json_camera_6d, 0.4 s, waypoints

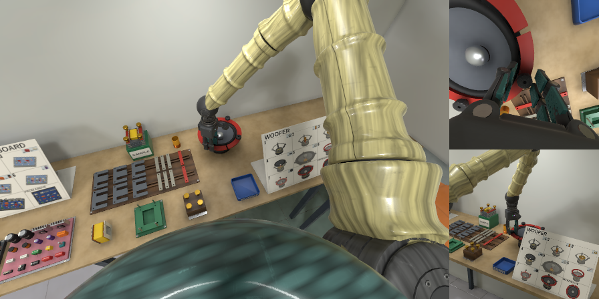R -67 -27 929, 0 61 79, -33 74 -58, 37. Base. Head -19 52. Camera 845, 0 -61 -79
{"arm": {"position": [-0.067, -0.027, 0.929], "rotation": [0.944, 0.264, -0.200, -0.331, 0.745, -0.579], "gripper": 0.037}, "base": [0.000, 0.000, 0.000], "head": [-0.334, 0.908]}

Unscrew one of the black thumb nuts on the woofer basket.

{"arm": {"position": [-0.070, -0.027, 0.927], "rotation": [0.341, 0.746, -0.573, -0.940, 0.269, -0.209], "gripper": 0.037}, "base": [0.000, 0.000, 0.000], "head": [-0.334, 0.908]}
